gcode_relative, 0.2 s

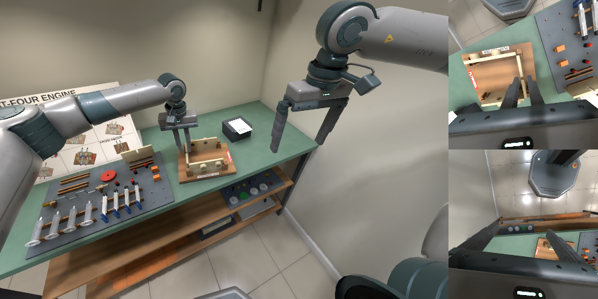R 431 -296 273, 0 0 -100, 0 100 0, 128. L 666 20 104, 1 0 -100, 3 100 0, 22. Base. Head -13 43. Camera 136 -21 578, 71 -17 -69, -23 -97 0

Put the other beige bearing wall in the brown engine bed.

T2 G91 G1 X8.8 Y23.5 Z9.5 A-0.1 B-0.3 C-8.7 S22.4
